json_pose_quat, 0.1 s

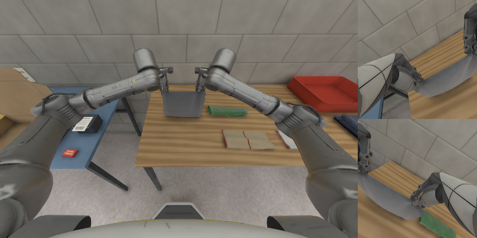R 691 -112 254, 3 14 -99, 100 3 4, 0, tips 17 45 136, 28 58 137, 3 56 137, -11 51 131. L 692 74 254, 3 -14 -99, -100 3 -4, 0, tips 18 -47 133, 25 -53 136, 8 -58 136, -12 -52 131. Base. Head 0 49. Camera 135 0 643, 66 0 -75, 0 -100 0
{"right": {"position": [0.691, -0.112, 0.254], "rotation": [0.038, -0.695, -0.715, -0.064], "gripper": 0.000, "thumb": [0.017, 0.045, 0.136], "index": [0.028, 0.058, 0.137], "middle": [0.003, 0.056, 0.137], "ring": [-0.011, 0.051, 0.131]}, "left": {"position": [0.692, 0.074, 0.254], "rotation": [0.039, 0.693, -0.717, 0.062], "gripper": 0.000, "thumb": [0.018, -0.047, 0.133], "index": [0.025, -0.053, 0.136], "middle": [0.008, -0.058, 0.136], "ring": [-0.012, -0.052, 0.131]}, "base": [0.000, 0.000, 0.000], "head": [0.001, 0.848]}

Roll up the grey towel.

{"right": {"position": [0.708, -0.113, 0.282], "rotation": [0.033, -0.696, -0.714, -0.069], "thumb": [0.022, 0.086, 0.116], "index": [0.020, 0.035, 0.126], "middle": [0.006, 0.042, 0.130]}, "left": {"position": [0.709, 0.075, 0.280], "rotation": [0.032, 0.694, -0.716, 0.069], "thumb": [0.022, -0.077, 0.117], "index": [0.020, -0.033, 0.125], "middle": [0.006, -0.044, 0.129]}}
